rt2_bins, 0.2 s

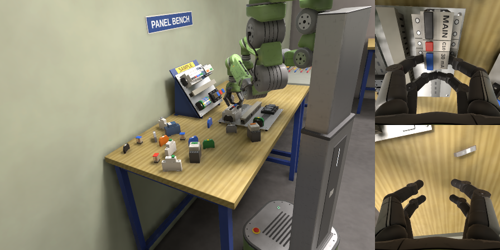R 540 -318 130, 0 1 -100, 99 12 0, 54, tips 18 -35 146, 18 35 147, -18 34 146, -18 -34 146. L 408 -22 78, 0 1 -100, 97 26 1, 37, tips 18 24 144, 18 -30 144, -18 -4 139, -18 5 139. Base. Camera -458 1044 614, 71 -57 -42, -66 -74 -10

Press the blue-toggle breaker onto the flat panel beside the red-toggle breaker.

0 128 128 128 128 128 128 145 128 128 128 128 128 128 128 128 128 128 128 128 128 128 128 128 128 128 209 128 128 128 128 128 128 128 128 128 128 128 128 128 128 128
